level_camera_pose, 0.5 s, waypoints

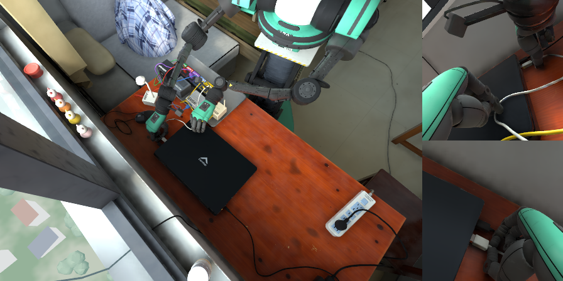R -258 883 407, 6 97 -22, -74 -11 -66, 0, tips 18 38 105, 19 51 108, 6 45 64, -10 42 57, -22 41 52. L -101 840 440, -27 89 -36, 53 45 72, 0, tips 13 -61 116, 21 -43 123, 3 -49 124, -13 -47 121, -28 -49 109. Base. Camera 878, -3 91 41, 100 3 0
R436721352506597478426489434000t500500500i500500500m500500500r500500500l500500500 L475710360473589464553545572000t500500500i500500500m500500500r500500500l500500500 B500500500

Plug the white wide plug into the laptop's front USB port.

R436722350506597478426490434000t501509495i502491494m500500499r500501499 L475715360475590465554543573000t509472477i496525484m502515492 B500500501
